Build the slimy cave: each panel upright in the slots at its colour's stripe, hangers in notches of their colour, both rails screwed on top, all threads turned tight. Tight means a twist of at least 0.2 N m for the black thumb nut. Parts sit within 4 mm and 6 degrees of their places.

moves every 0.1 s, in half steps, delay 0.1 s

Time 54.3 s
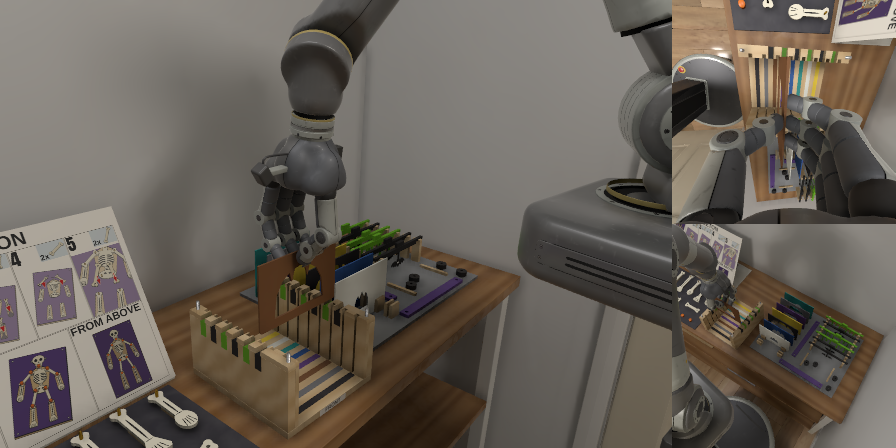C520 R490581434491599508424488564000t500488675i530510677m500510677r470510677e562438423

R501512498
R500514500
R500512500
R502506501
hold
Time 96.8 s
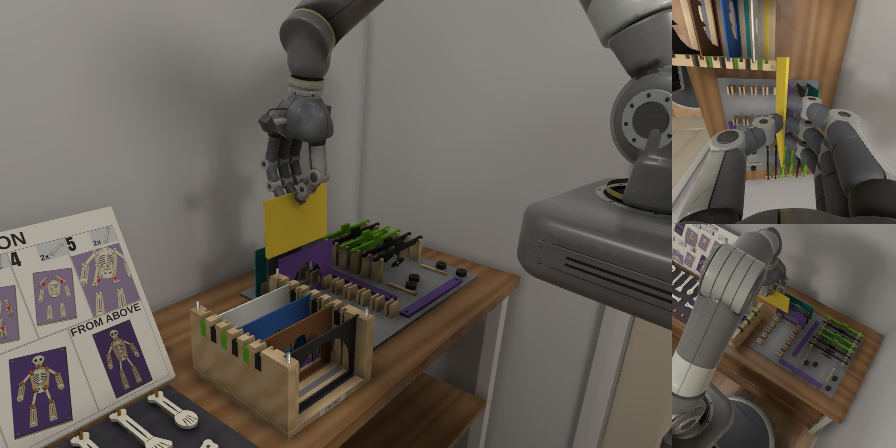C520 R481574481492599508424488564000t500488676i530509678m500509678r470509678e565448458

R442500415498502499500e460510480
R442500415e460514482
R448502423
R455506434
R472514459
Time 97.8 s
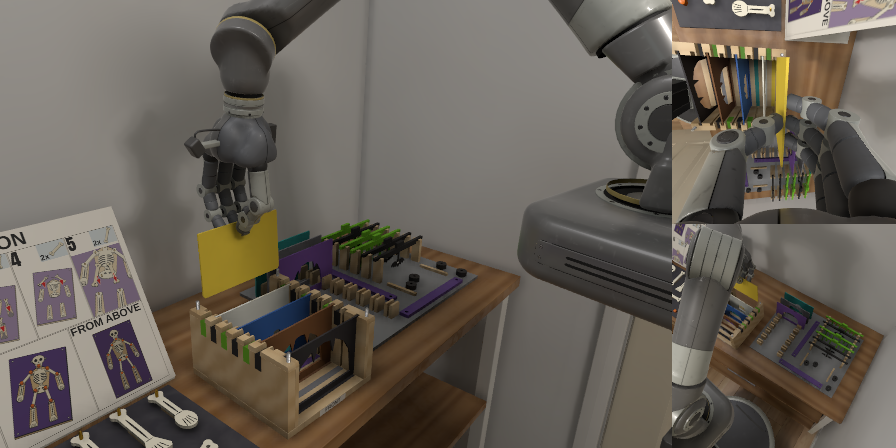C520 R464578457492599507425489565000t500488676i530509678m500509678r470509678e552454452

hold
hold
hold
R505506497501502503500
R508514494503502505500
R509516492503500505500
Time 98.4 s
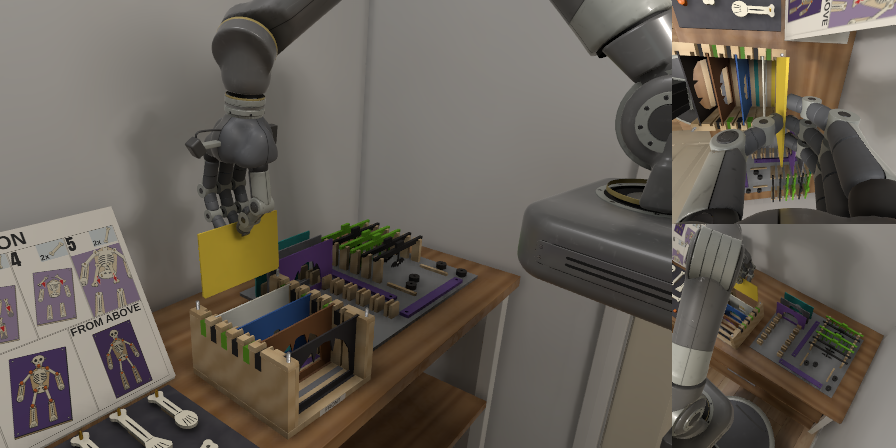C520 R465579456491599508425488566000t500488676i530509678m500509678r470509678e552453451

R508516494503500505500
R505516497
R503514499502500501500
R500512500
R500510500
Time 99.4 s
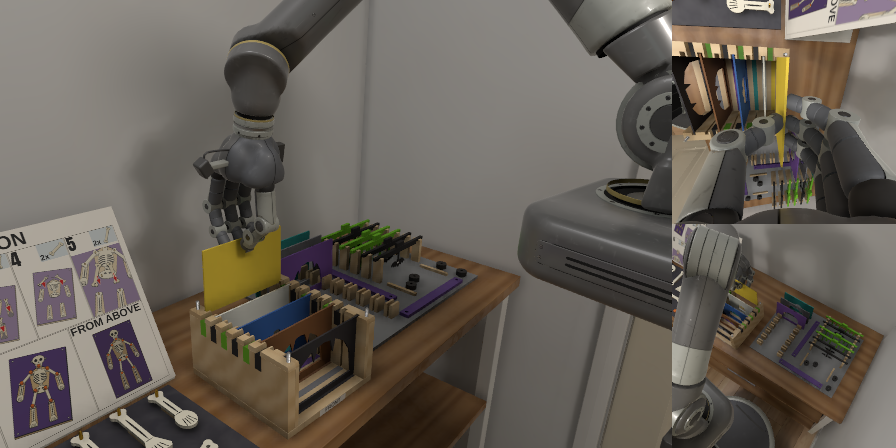C520 R466585455488599510426484565000t500488676i530509678m500509678r470509678e550454451

R500562500
R500576500
R500574500
R502562501
R502544501e480524508
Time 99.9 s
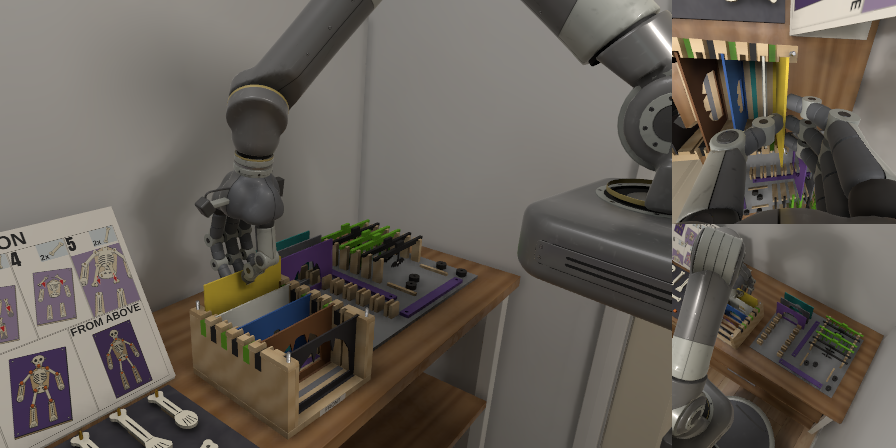C520 R466602455489599510426485565000t500488676i530509678m500509678r470509678e541463452

R502528501
R500512500
Rt500513494m500493497r500493498
hold
R502500501
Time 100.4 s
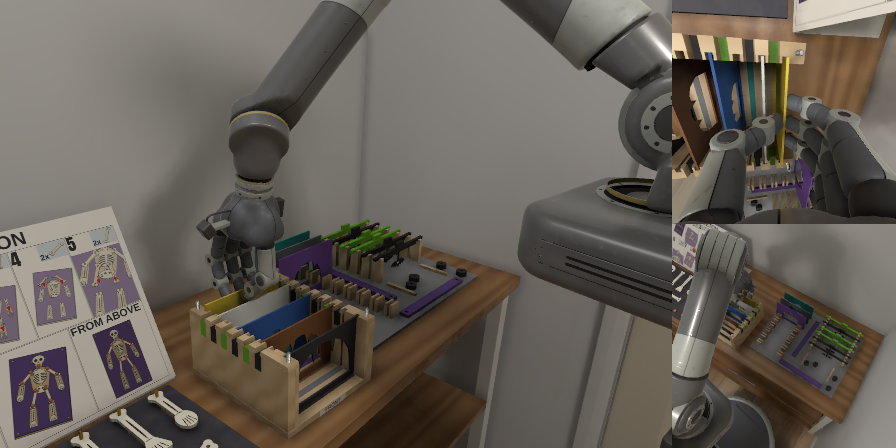C520 R466608455488599510426485565000t500488676i530509678m500509678r470509678e539465453

Rt500510496i500494498m500495498r500495498
Rt500503498i500498499m500498499r500498499
Rt500499500i500501500m500501500r500501500
Rt500498500i500502500m500502500r500502500
Rt500497500i500504500m500504500r500504500
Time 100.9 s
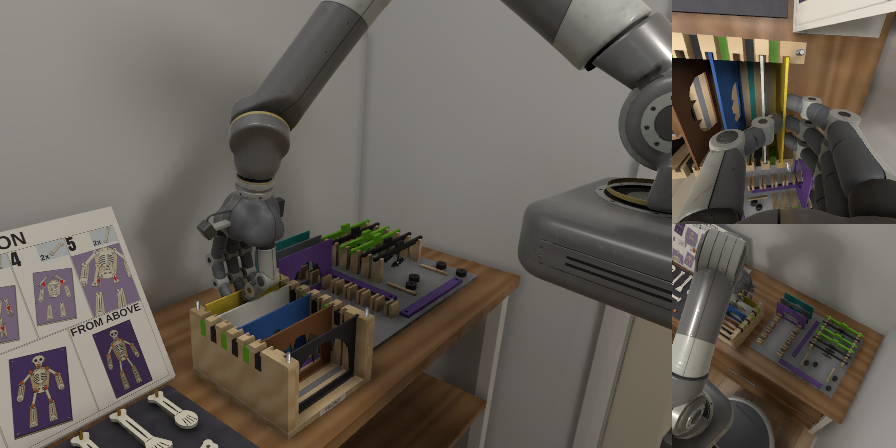C520 R466608455488599510426485565001t500486676i530510678m500511678r470511678e539465453

Rt500497500
Rt500496500
hold
Rt500495501
Rt500495501
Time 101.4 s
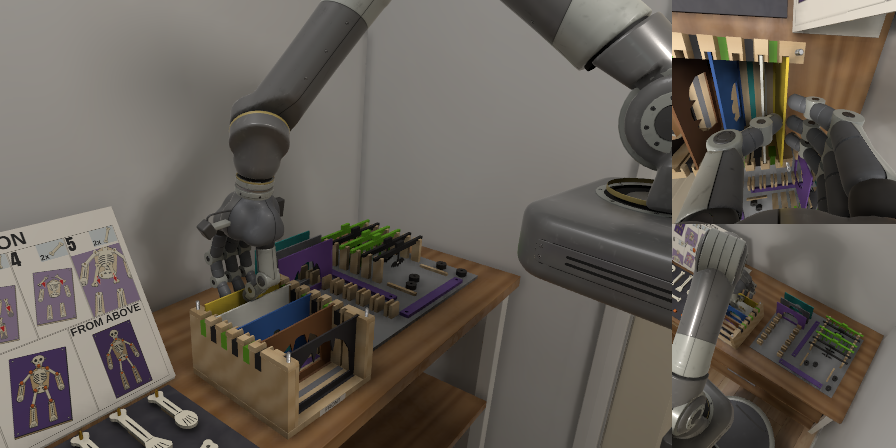C520 R466608455488599510426485565005t500485675i530513678m500514678r470514678e540465453

Rt500495501
R501498498t500495501
Rt500495502
Rt500495502
Rt500495502
hold
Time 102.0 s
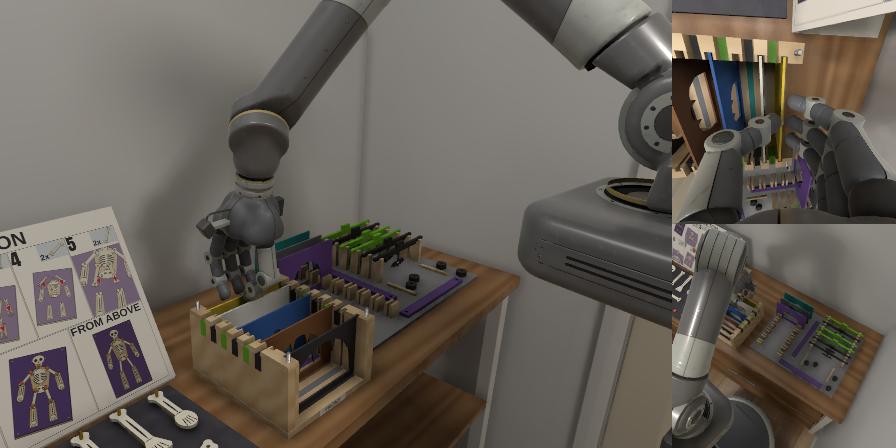C520 R466607456488599510426485565007t500484675i530513678m500514678r470514678e540465453

hold
R504478499t500495502
R508456507
R518452535t500499501i500502500m500501500r500501500
R529464565t500502499
R539482591499500497500t500503499
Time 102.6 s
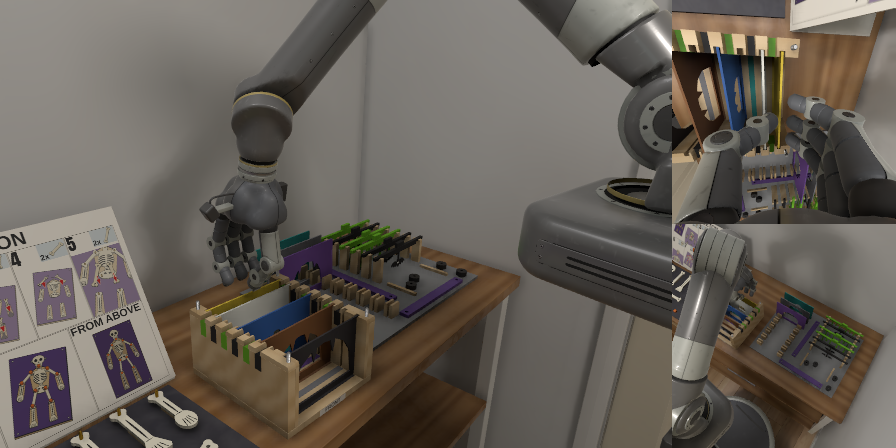C520 R469599460488599510426484565011t500480677i530514678m500514678r470514678e547460456

R547494605
R551500610498498499500e549508561
R551500610498498499500
R553500613499500497500
R550502608499500497500
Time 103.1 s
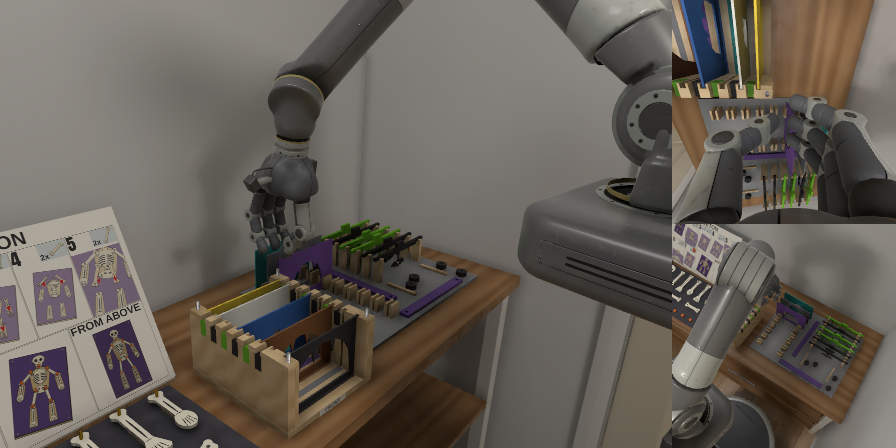C520 R482598489489599509425486565009t500482676i530515678m500514678r470515678e560461470

R543508593
R534514575
R521526543
R509532518500500500500
R501522503
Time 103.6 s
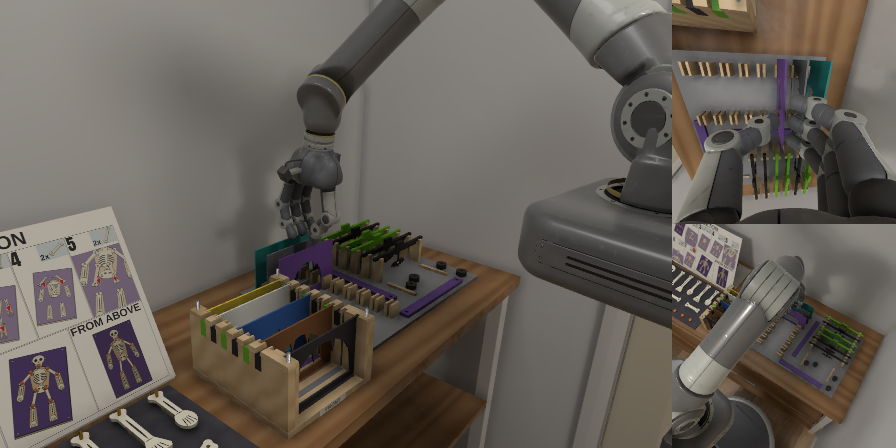C520 R491602509490599508425488565009t500482676i530515678m500515678r470515678e565466479

hold
hold
hold
hold
R495508503501498498500
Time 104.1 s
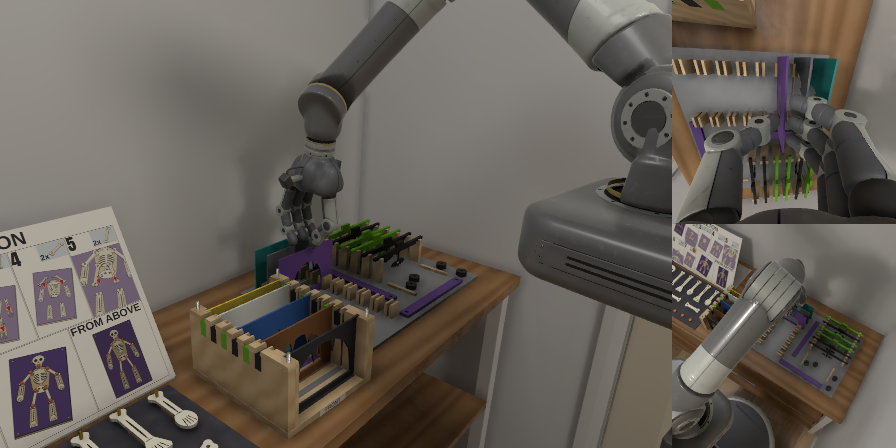C520 R491604509490599508425488565009t500482676i530515678m500515678r470515678e564467479

R492516504
R495522503
R499526502
R502524501
R500520500e499514510
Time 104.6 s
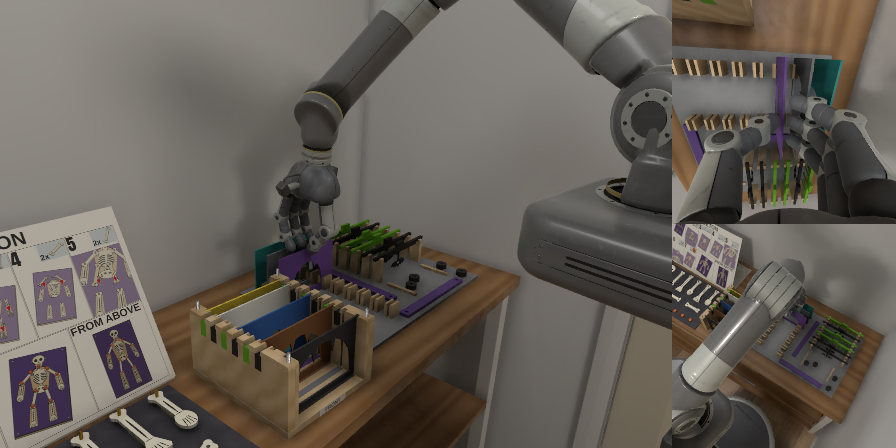C520 R490609510491599508424488564009t500482676i530515678m500515678r470515678e561471480

hold
R500502500
hold
hold
Rt500505500i500495500m500496500r500495500
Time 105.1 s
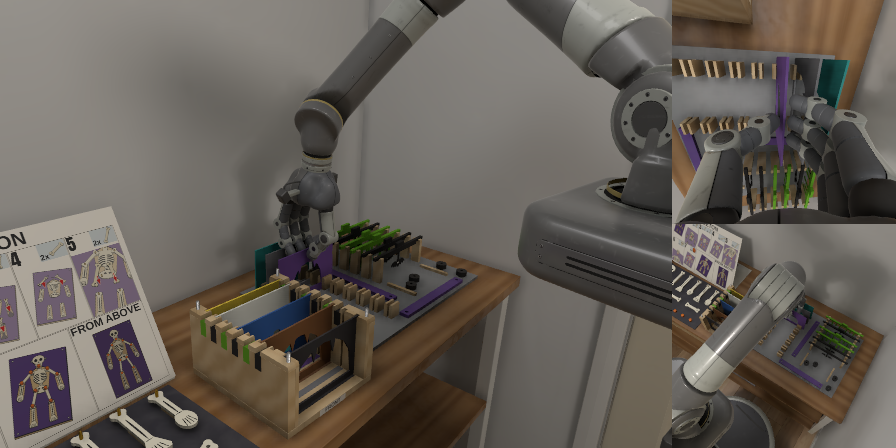C520 R490611510491599508424488564009t500482676i530515678m500514678r470515678e561472481

Rm500495500
R500502500t500505500i500494500r500494500
Rt500505500i500494500m500495500r500495500
Rt500502499i500499499m500499500r500498499
Rt500507497i500497498m500497499r500496498
Rt500512494i500495497m500495497r500494497
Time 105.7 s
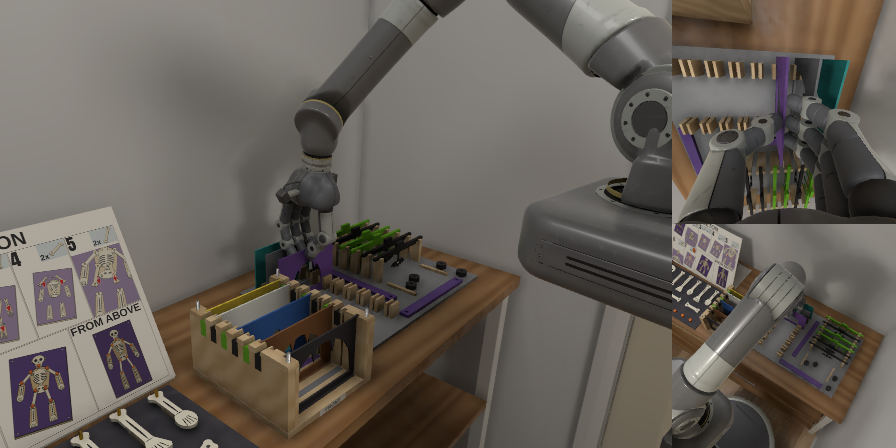C520 R490611510491599508424488564000t500487676i530510678m500510678r470510678e561472481

R500500500t500514493i500493497m500494497r500493497
Rt500514494i500493497m500493497r500492497
R500494500
R500474500
R500448500
R502420501
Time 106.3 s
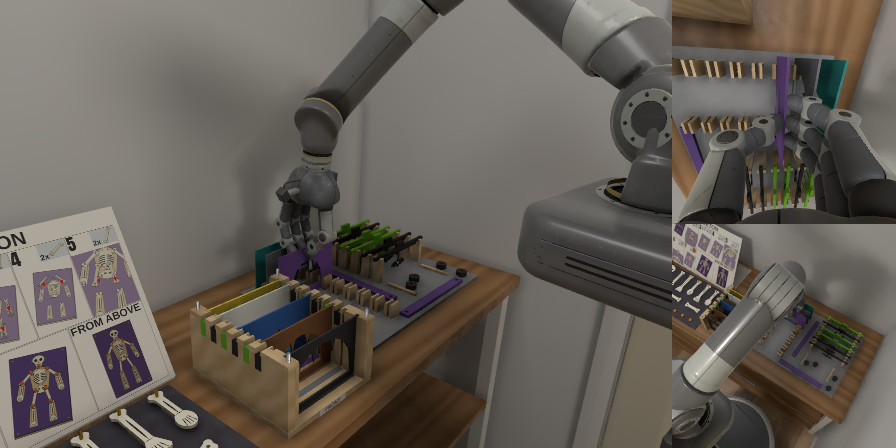C520 R490608510491599508424488564000t500488675i530509678m500509678r470509678e563469480

R501402498
R498394499
R499394497
R499410485
R496432467
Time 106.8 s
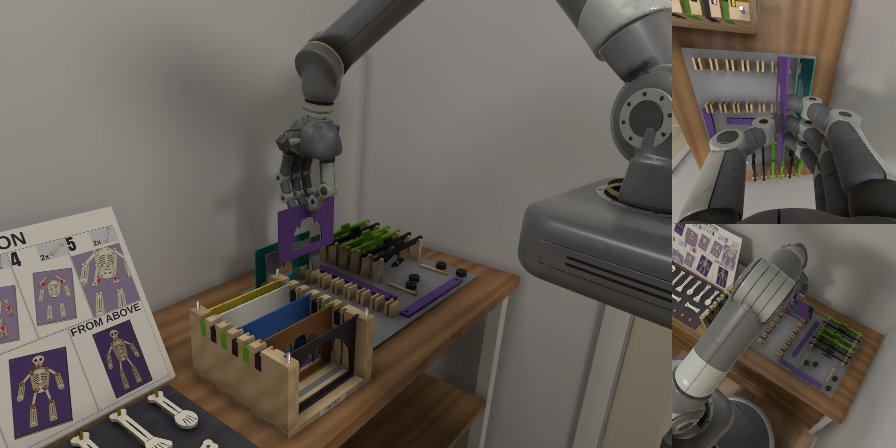C520 R490581509491599508424487564000t500488675i530509678m500509678r470509678e572455471

R494462437e509472467
R492486406e500474464
R490500393
R489500389
R490500391498502499500
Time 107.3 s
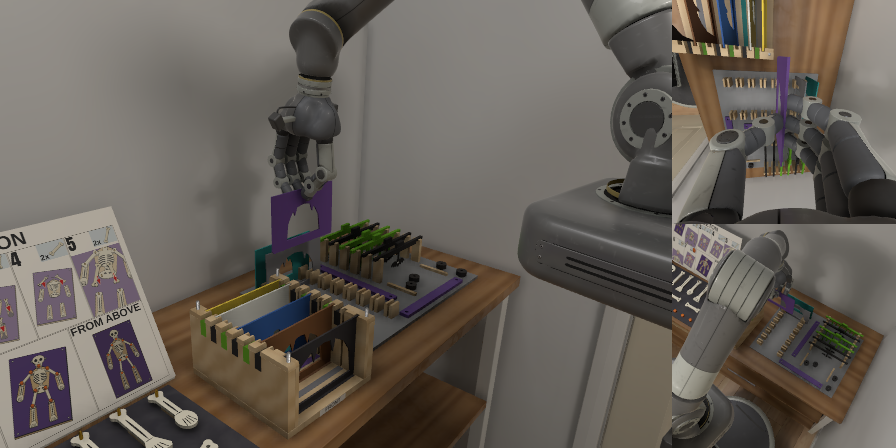C520 R488574487491599508424488564000t500488675i530509678m500509678r470509678e571447460

R492500392
R492500392
R490500391499500497500
R490500391
R491502396
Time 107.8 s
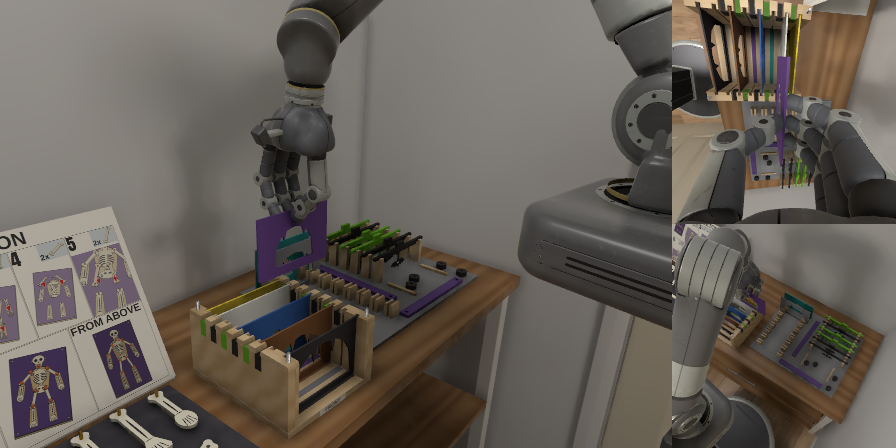C520 R485574457492599508425489565000t500488675i530509678m500509678r470509678e567442448

R493510415
R495520439e480506491
R496528469
R499530491
R500520500
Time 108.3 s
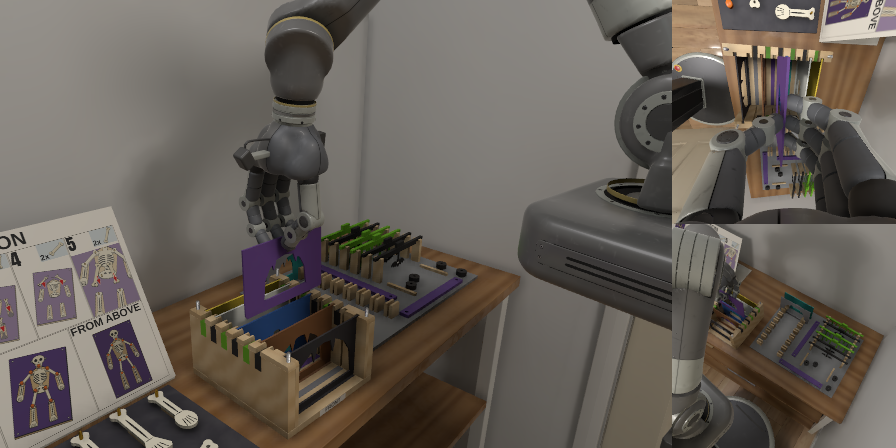C520 R484579440492599508425489565000t500488675i530509678m500509678r470509678e561444445

hold
R502500501
hold
hold
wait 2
R506502494503502503500
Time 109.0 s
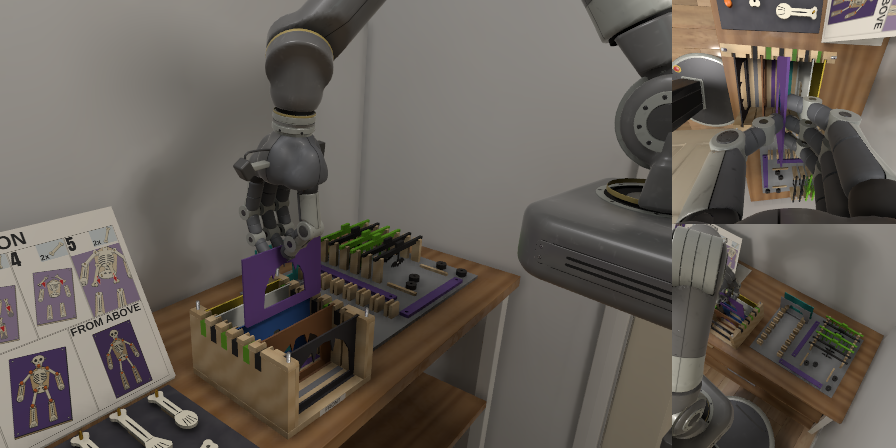C520 R484581440492599507425489565000t500488675i530509678m500509678r470509678e561444445

R512504489504502506500
R512508489
R506512496
R500514500502500501500
R499512502
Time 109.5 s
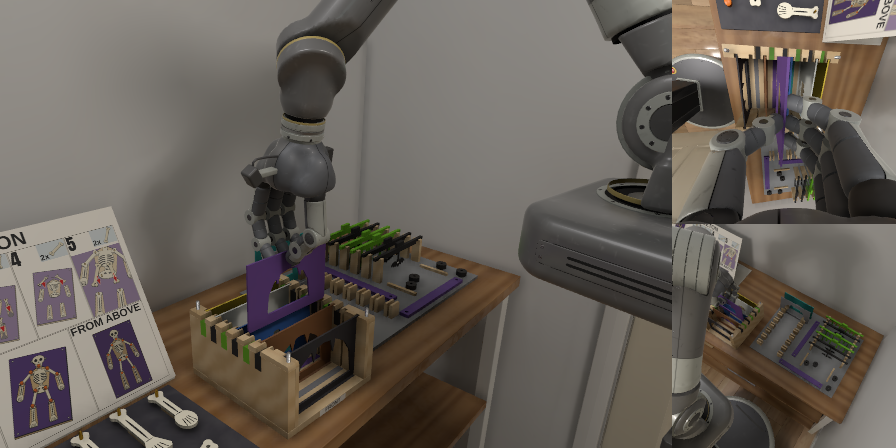C520 R486583438490599510425486565000t500488675i530509678m500509678r470509678e560443442

R500506500
hold
R500500500
hold
R501502498
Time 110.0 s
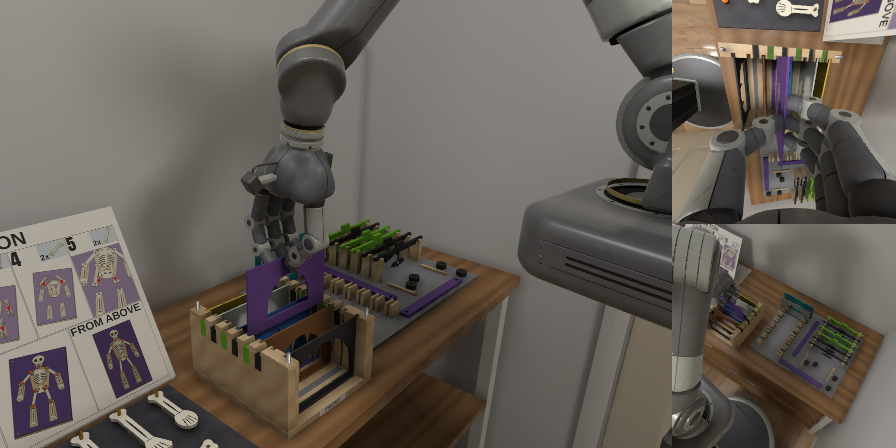C520 R486584438489599510425485565000t500488675i530509678m500509678r470509678e560444442

R500518500
R502536501
R500560500
R500576500
R500574500i500494498r500491496
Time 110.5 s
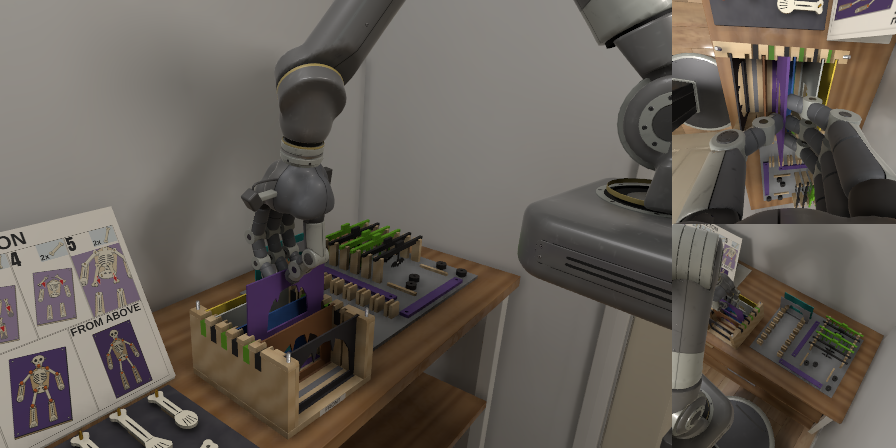C520 R486594438490599510425486565000t500488675i530509678m500509678r470509678e551449443

R500562500
R502542501
R502526501
R500512500
R500504500
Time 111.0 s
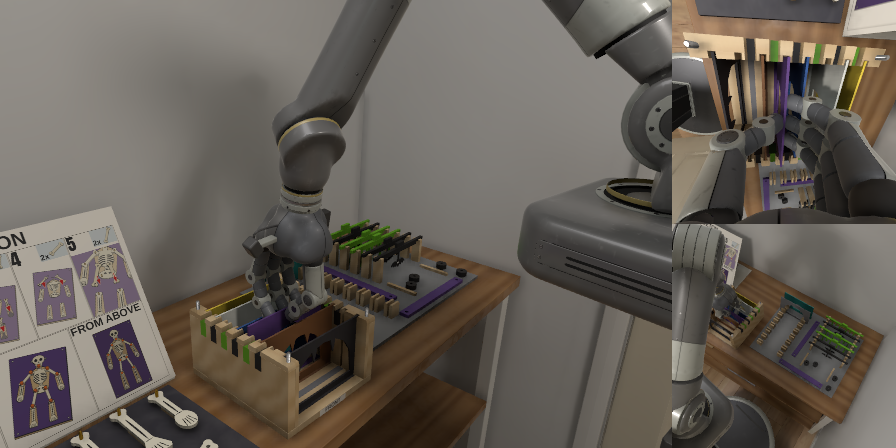C520 R486607438490599510425485565000t500488675i530510678m500509678r470509678e544455443

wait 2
Rt500506498i500497499m500496499r500496499
Rt500500499i500499500m500499500r500499500
Rt500499500i500502500m500502500r500502500
Rt500497500i500503500m500503500r500503500
Rt500497500i500504500m500504500r500504500
hold
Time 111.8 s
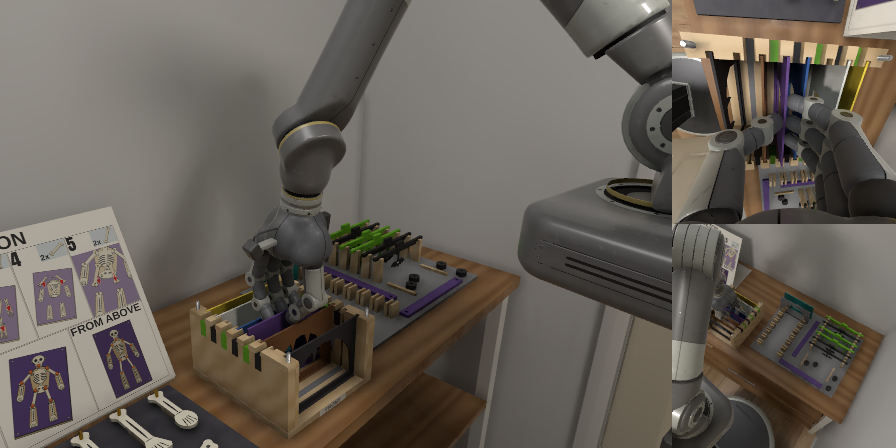C520 R486608438489599510425485565003t500486675i530512678m500512678r470512678e544455443

Rt500497500
Rt500496501
hold
Rt500496501
Rt500496501
Rt500495501
R503498499
Rt500495501
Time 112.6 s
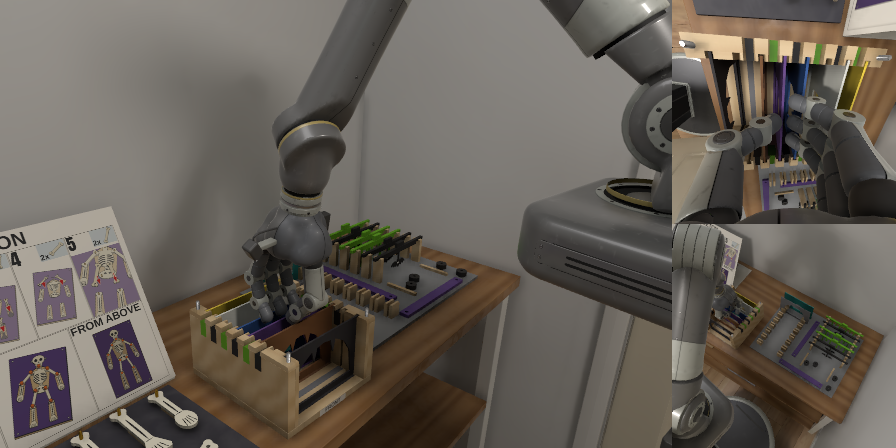C520 R486607438489599510425485565006t500484675i530514678m500514678r470514679e544455443

Rt500495501
hold
hold
R502480501t500495502e517492512
R502460507e532482517
R501454530t500499501r500501500e537480521
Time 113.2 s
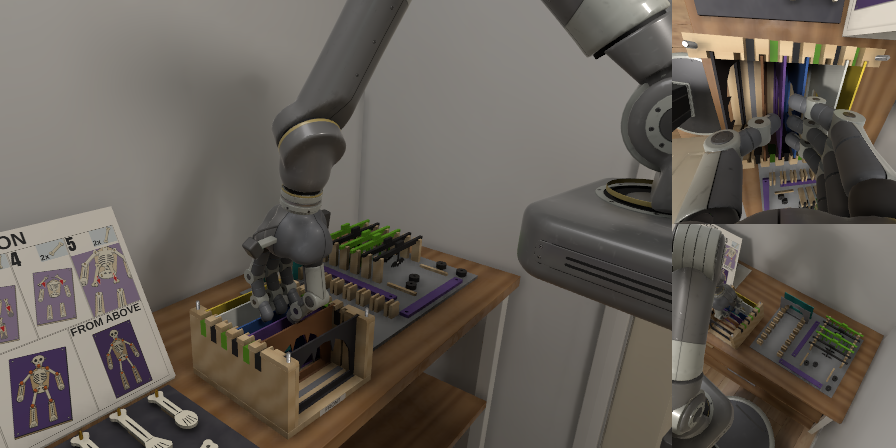C520 R486603439489599510425485565011t500480676i530514678m500514678r470514679e548453444

R500462557498500499500t500502500i500501500m500501500e536486531
R496480585e530500548
R496494606e527512558
R498500611
R500500612498498499500t500501500
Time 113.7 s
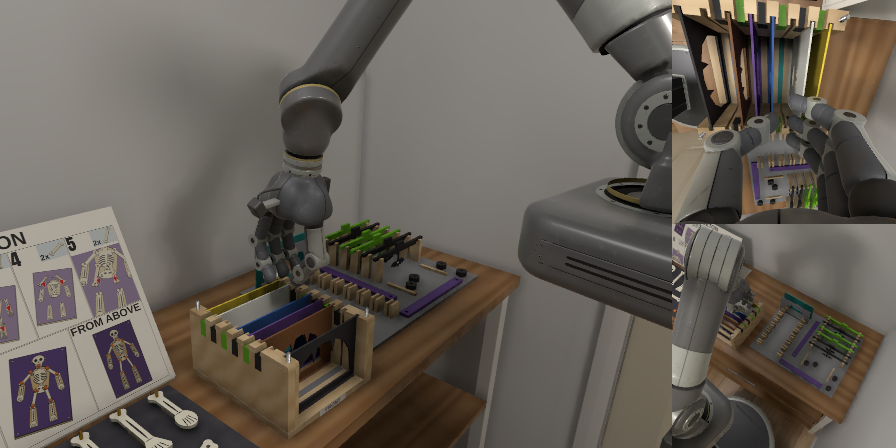C520 R485598462490599509425486565010t500482676i530515678m500515678r470514679e556453457

R498500613
R498502613
R498500611
R498498611500500500500
R498500611
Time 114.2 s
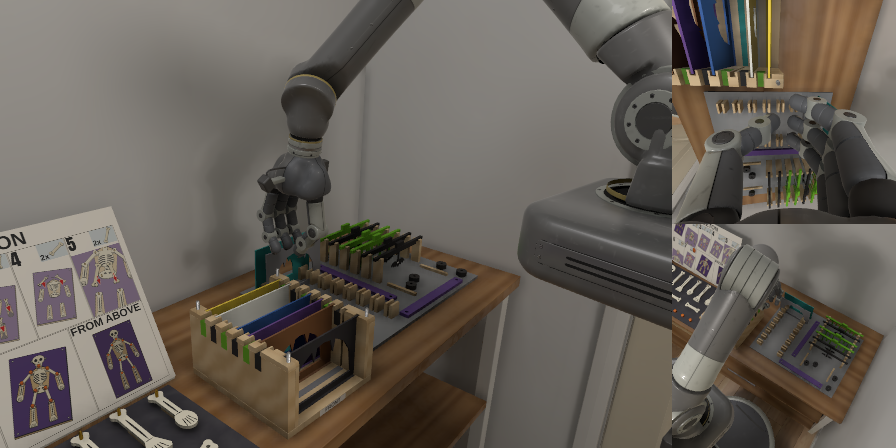C520 R485598490490599508425487564009t500483676i530515678m500515678r470514679e562461472

R500502608e515540549
R499510590
R498518569500500500500
R498526537
R499528515
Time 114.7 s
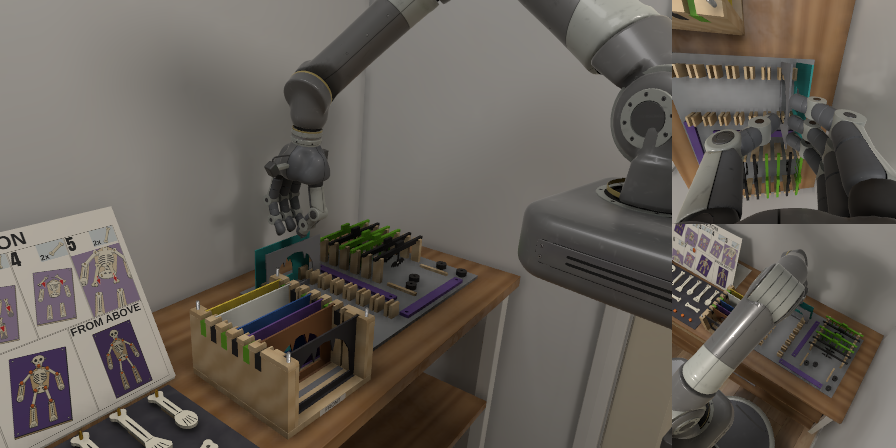C520 R484601514491599507425488565009t500483676i530515678m500515678r470514679e563472482

R501518503
hold
hold
hold
hold
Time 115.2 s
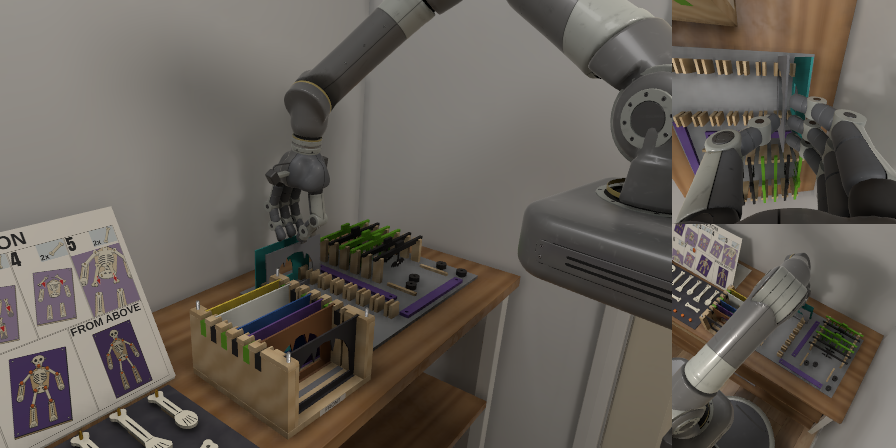C520 R484604515490599508424488564009t500483676i530515678m500515678r470514679e563473483

R495508503
R492516504501500498500
R493524502
R496526499
R500524500
R501520503
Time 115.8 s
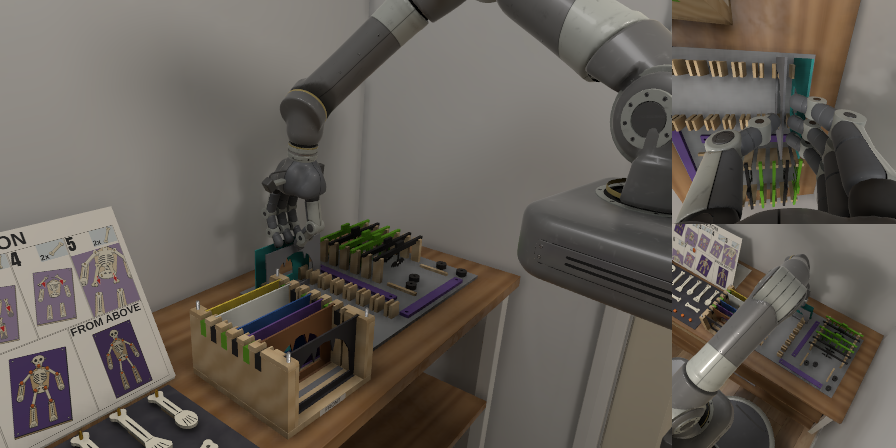C520 R483609515491599508424488564009t500483676i530515678m500515678r470514679e559477484

hold
hold
R501500498
hold
Rt500504500i500495500m500496500r500495500
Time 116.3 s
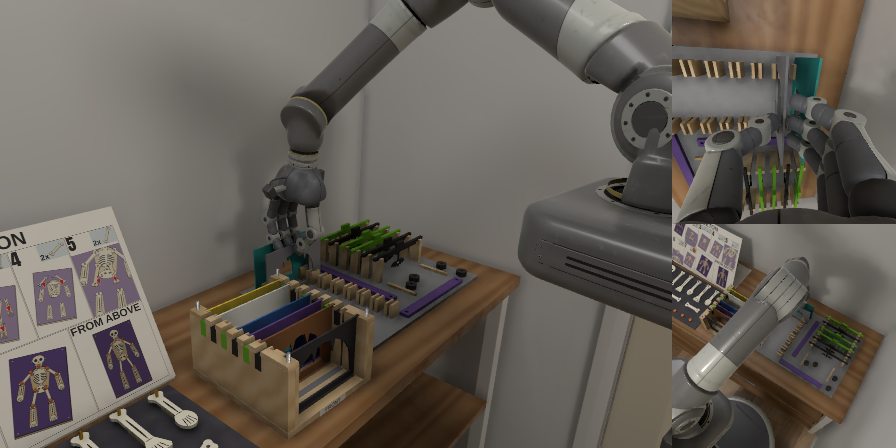C520 R483611515491599508424488564009t500483676i530515678m500515678r470514679e559478484

Rt500505500i500494500m500495500r500494500
R500500500t500505500m500495500r500494500
Rt500505500i500494500m500494500r500495500
Rt500503499i500498499m500499499r500497499
Rt500508496i500496498m500497498r500495497
Rt500513493i500494496m500495497r500493496
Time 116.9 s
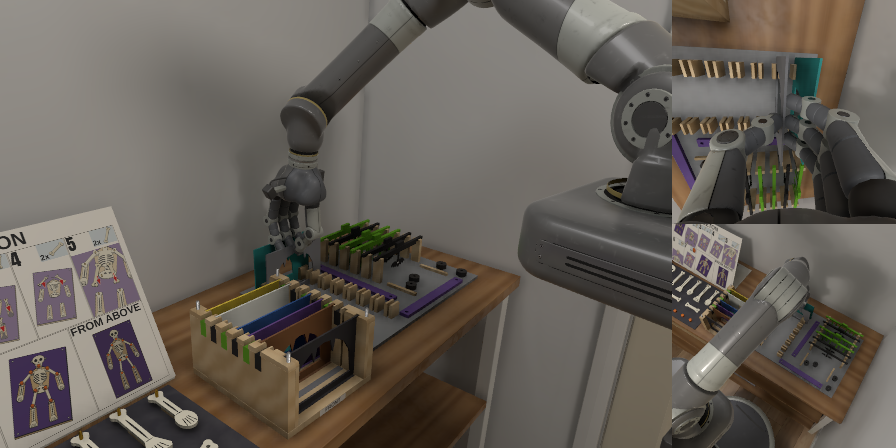C520 R483611515491599508424488564000t500487676i530509678m500510678r470509679e559478484

Rt500514493i500493497m500494497r500492496
R500500500t500514494i500492497m500493498r500491497
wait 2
R500478500i500493497
R500452500
R500422500
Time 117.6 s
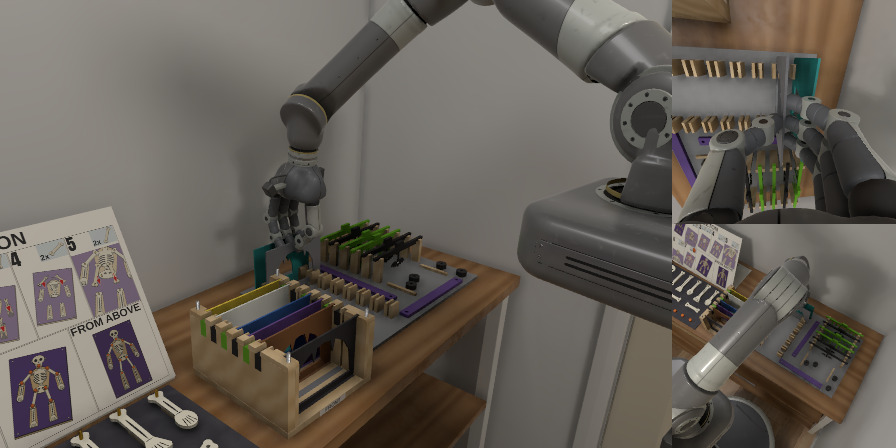C520 R483607515491599508424488564000t500488676i530509678m500509678r470509679e560475483

R502406501e531452483
R500398500500498500500
R501400498
R501410492
R501424479
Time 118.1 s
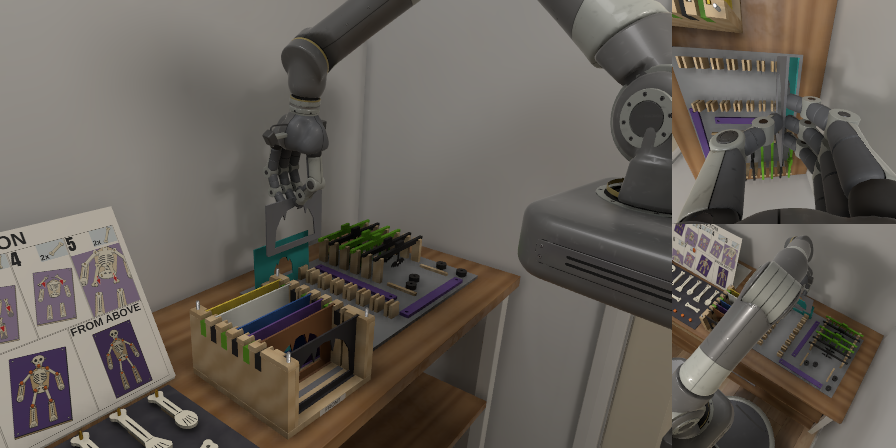C520 R483578514491599508424487564000t500488676i530509678m500509678r470508679e568461476

R507454449
R510480421
R511494405500502500500e508464463
R511498398e507466460
R513500399e503468459
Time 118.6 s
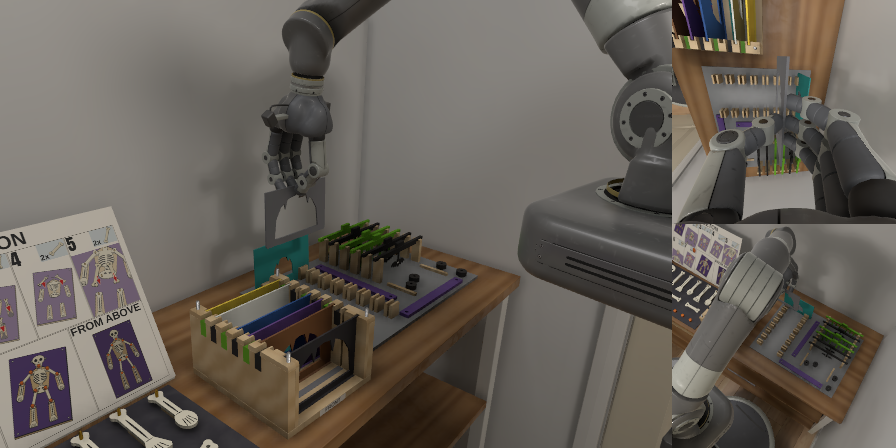C520 R486574491491599509425487564000t500488676i530509678m500509678r470508679e571451466

R513500399
R514500397499500497500
R514500397
R511500398
R513500399498502499500
